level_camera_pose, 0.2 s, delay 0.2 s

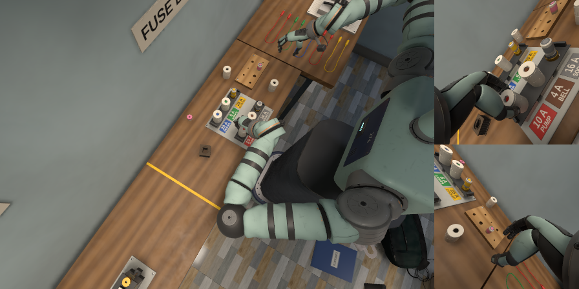R 306 709 628, 0 100 0, -93 0 37, 47, tips 12 10 105, 18 69 106, 3 69 106. L 121 786 310, 0 100 -1, 68 -1 -73, 28, tips 13 -16 104, 19 -57 106, 4 -57 105. Base. Camera 860, 2 95 30, 100 -2 0
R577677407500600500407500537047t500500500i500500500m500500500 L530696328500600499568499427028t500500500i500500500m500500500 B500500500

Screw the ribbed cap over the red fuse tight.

L531697327500600499486499401014t501477494i499518494m500508497
